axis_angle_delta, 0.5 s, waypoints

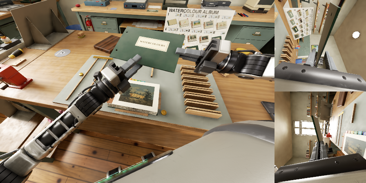R 357 -271 251, 67 74 0, 22 -19 -96, 3. L 385 -129 228, 36 -89 26, -22 20 96, 30. Base. Head -20 52. Camera 111 -26 436, 58 -21 -79, -34 -94 0

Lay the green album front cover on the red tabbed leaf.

right position: 0.0 0.0 0.0; rotation: 0.71 -0.70 0.05 0.3; gripper: 0.0
left rotation: 0.14 0.55 0.82 0.1; gripper: 0.4
